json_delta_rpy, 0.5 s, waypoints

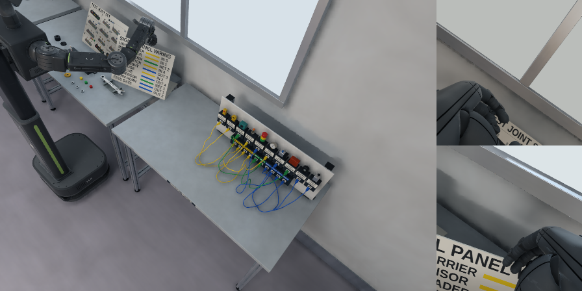R 636 -241 320, -24 32 -92, 97 13 -21, 37, tips 13 15 105, 18 64 106, 3 64 106, -11 65 102, -24 67 92. L 507 400 389, 56 -79 -26, -82 -58 0, 14, tips 14 -21 91, 14 -58 91, 5 -37 62, -8 -33 56, -18 -33 50. Base. Camera -357 -1484 1390, 52 31 -79, 64 -76 13

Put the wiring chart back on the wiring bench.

{"right": {"position": {"x": 45.2, "y": 55.6, "z": -24.0}, "rotation": {"roll": -19.9, "pitch": -0.3, "yaw": 14.0}, "grip": 0.46, "thumb": {"thumb_x": 0.1, "thumb_y": -0.3, "thumb_z": 0.0}, "index": {"index_x": 0.2, "index_y": 0.3, "index_z": 0.2}, "middle": {"middle_x": 0.0, "middle_y": 0.2, "middle_z": 0.0}, "ring": {"ring_x": 0.0, "ring_y": -0.2, "ring_z": 0.0}, "little": {"little_x": 0.1, "little_y": -0.1, "little_z": 0.0}}, "left": {"position": {"x": -0.2, "y": 0.4, "z": -0.1}, "rotation": {"roll": 0.0, "pitch": 0.1, "yaw": 0.0}, "thumb": {"thumb_x": 0.0, "thumb_y": 0.1, "thumb_z": 0.0}, "index": {"index_x": 0.0, "index_y": -0.7, "index_z": -0.1}, "ring": {"ring_x": 0.0, "ring_y": 0.1, "ring_z": 0.0}, "little": {"little_x": 0.4, "little_y": -0.1, "little_z": -0.6}}, "base": {"forward": -0.1, "left": 0.0, "turn_left": 0.0}}
